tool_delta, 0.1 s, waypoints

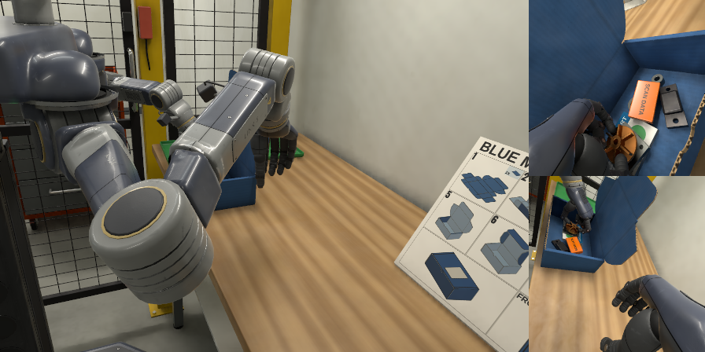R 15 297 682, 0 100 0, 20 0 98, 46, tips 14 17 124, 21 78 125, 4 77 125, -13 77 122, -27 80 109. L -141 440 1006, 0 100 -1, -99 0 10, 19, tips 17 -23 107, 18 -70 108, 6 -43 67, -10 -42 58, -21 -40 53. Base. Camera 1321, 2 40 91, 100 -6 0

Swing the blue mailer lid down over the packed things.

R500500500501500499499t500500500i500500500m499500500l500500500 L500500500500500500501t500500499i500500500m500501505r500500503l500501505 B500500500
